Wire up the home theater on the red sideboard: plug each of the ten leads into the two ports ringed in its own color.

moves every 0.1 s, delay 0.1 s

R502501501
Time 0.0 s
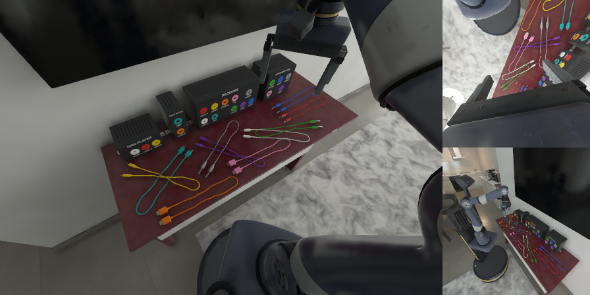C556 R538564332500600500405500530110e549526253 E518556

B500499503
B502496511
B504491521
R503502501 B506487531
B507483541
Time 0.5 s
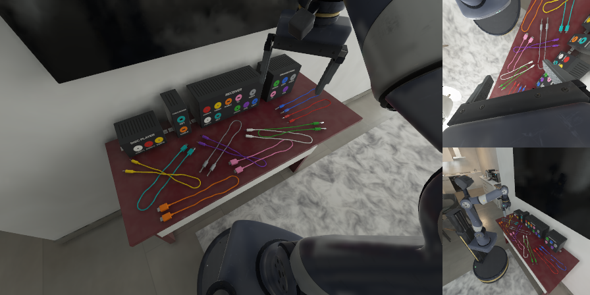C556 R538564332500600500405500530110e550526253 E518556

B509480550
B510477558
B512474566
B515470571
B516468575
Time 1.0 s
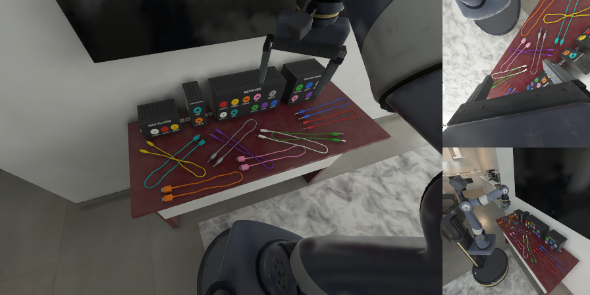C556 R536565331500600500405500531110e545527250 E518556

B515469577
B514470579
B514470579
B514471576
B514471575
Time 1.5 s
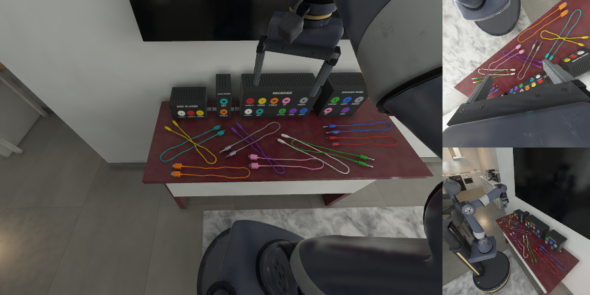C556 R534565331500600500405500530110e545527250 E518556

B513473570
B512475564
B510478557
B509481549
B507484539
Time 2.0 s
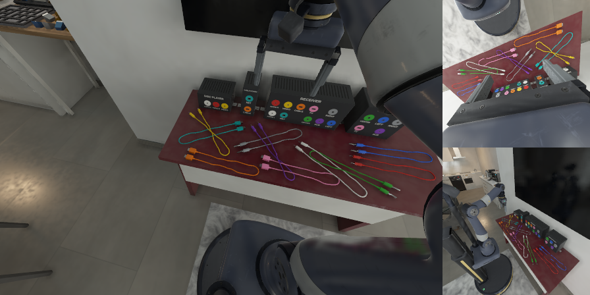C556 R534565331500600500405500530110e545527250 E518556

B505488530
B503492519
B501496509
hold
hold
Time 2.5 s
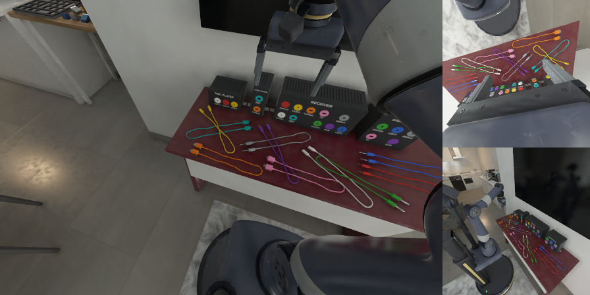C556 R534565331500600500405500530110e545527250 E518556

hold
hold
E494498
E473489
E444476
E422466
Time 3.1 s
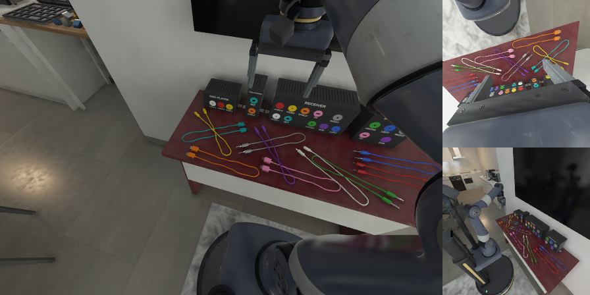C554 R524566333500600500402500521110e543528253 E512553

E418465
E437473
hold
hold
hold
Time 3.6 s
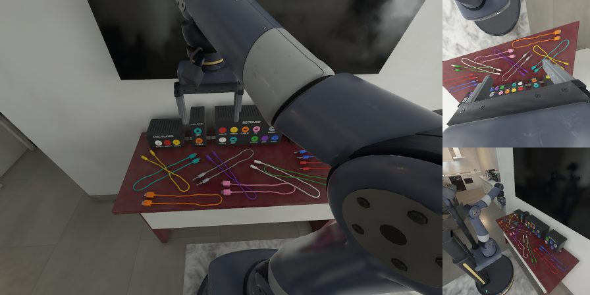C546 R492568334500600500400500490110e534530264 E495546

hold
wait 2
R502500500500500500460
R507496503500499500460
R514493506500498500460
R524504512501496500460
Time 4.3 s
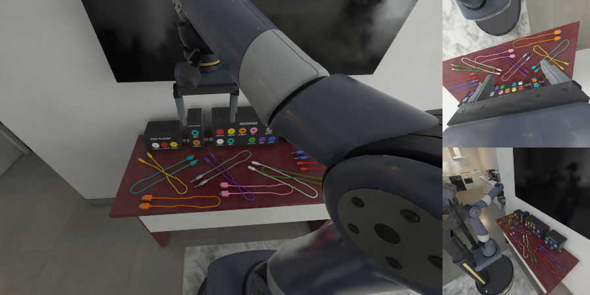C546 R493567335500600500401500489093e534530264 E494546

R534518517502492500460
R540527520503489501460
R544532522504486501460
R544534522504485501462
R544534523504484501500
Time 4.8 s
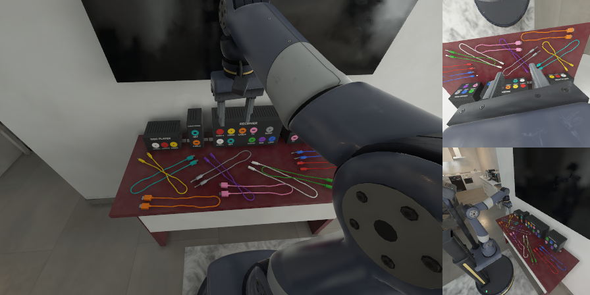C546 R513578345498600504405499470048e535530262 E494546

R544534523504483501500
R544534522505482501500
R543534522505482501500
R543534522504481502500
R542534522504480503500
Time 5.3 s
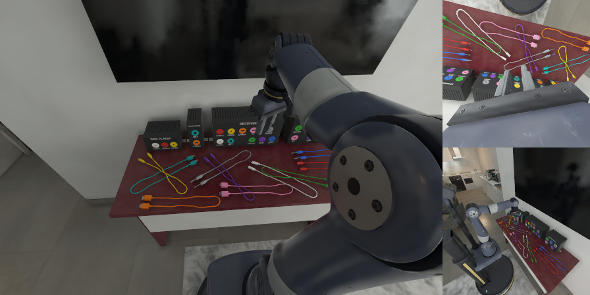C546 R536596357492599510420499441024e536531270 E494546

R542534522504480503500
R541533521504481503500
R542534521503481503500
R541533521503481503500
R542534521503480504500
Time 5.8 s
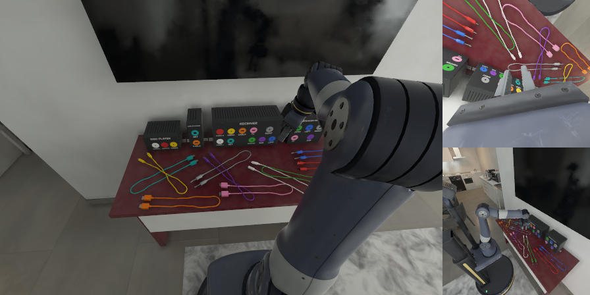C546 R558614369481598511447499415024e545535289 E494546

R541533520503481504500
R541533520502481503500
R541533520502482503500
R542534520502483504500
R542534520501484504500
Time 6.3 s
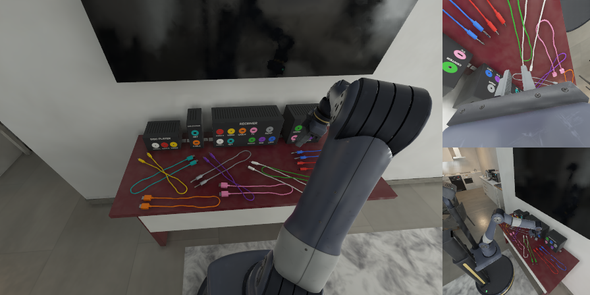C546 R581632381470595506479500402024e563549311 E494546

R542534519500484503500
R541535519500485503500
R538535519501487503500
R527534516501491502500
R513531512501494501500
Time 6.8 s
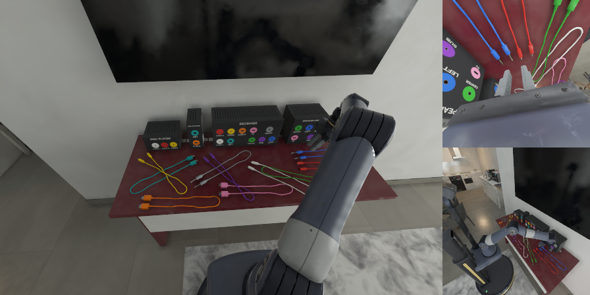C546 R603650392463593497507499400024e580577327 E494546

R502521507
R497512503
R496505500
R497502499
hold
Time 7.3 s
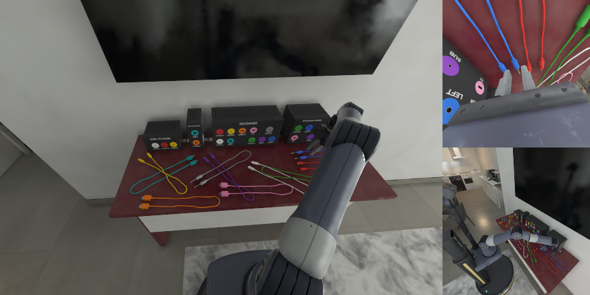C546 R604659395462593496511500401024e581581330 E494546

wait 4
R499501499
hold
hold
hold
R495506499500498500500
R491512499499496500500
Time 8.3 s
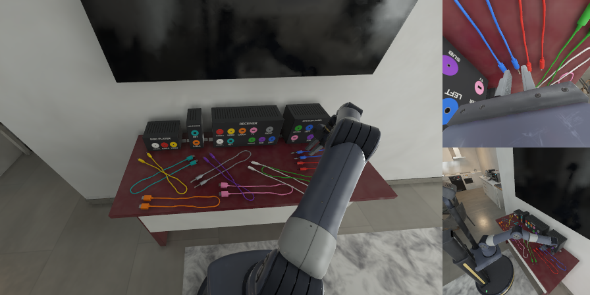C546 R603660395463593496512500401024e580581330 E494546

R491516499499496500500
R495517499
R498514499
R499510499
hold
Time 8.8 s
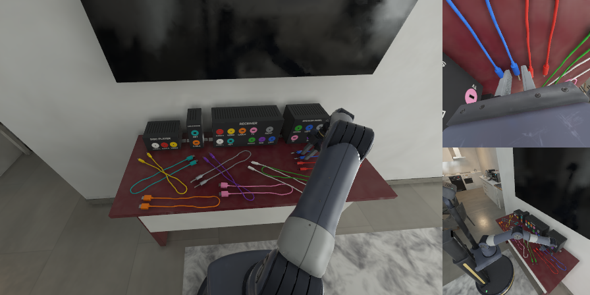C546 R600667394463593494515499401024e580584332 E494546

hold
hold
R500502499
R500504499
R500506499
R500506499
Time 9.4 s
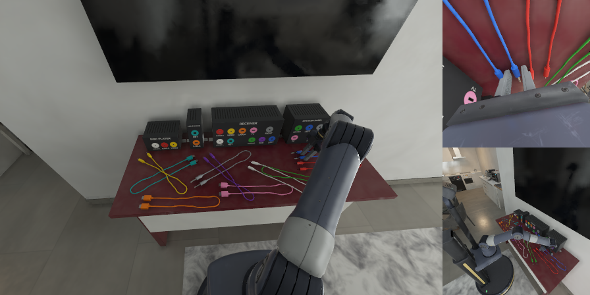C546 R600668394463593494515499401024e580585332 E494546

R500506499
R499506499
R499500499
hold
hold
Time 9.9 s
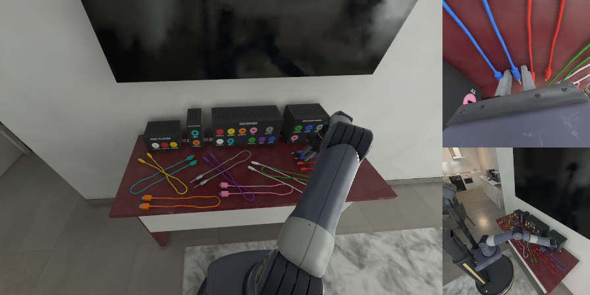C546 R600669394463593494515499401024e580585332 E494546

hold
hold
hold
R500500500500499500476
hold
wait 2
